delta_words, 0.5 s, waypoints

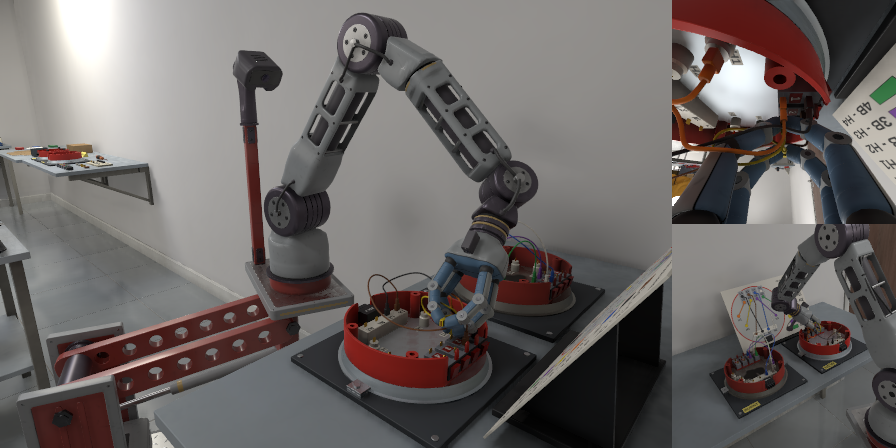R 168 331 610, -48 71 -51, 72 -1 -69, 0, tips 18 -8 147, 18 7 146, -18 8 146, -18 -7 147. Base. Camera 414, -1 27 96, 100 2 0

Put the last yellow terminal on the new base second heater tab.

R left 1 down 2 away 1 tipaway 0 open 1t500530480i500460470m500460470r500541469 B500500500
